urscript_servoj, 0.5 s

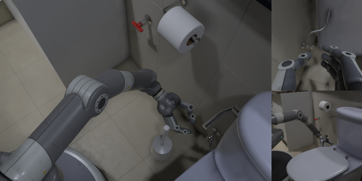R joints -67 88 -8 55 -82 79 -150, 568 457 240, 74 -47 -48, -56 -82 -7, 32, tips 0 -29 176, 30 26 178, 0 26 178, -30 26 178. Torso joints 299. Camera 414 70 1297, -8 45 -89, 99 13 -3
servoj([-1.1637, 1.5322, -0.1353, 0.9587, -1.4306, 1.3747, -2.6117])
rq_move(202)
set_thumb([0.000, -0.029, 0.176])
set_index([0.030, 0.026, 0.178])
set_middle([0.000, 0.026, 0.178])
set_ring([-0.030, 0.026, 0.178])
set_torso([0.299])

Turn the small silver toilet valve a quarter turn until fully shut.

servoj([-1.1637, 1.5145, -0.1329, 0.9768, -1.4342, 1.3757, -2.6113])
set_thumb([0.000, -0.028, 0.176])
set_torso([0.280])
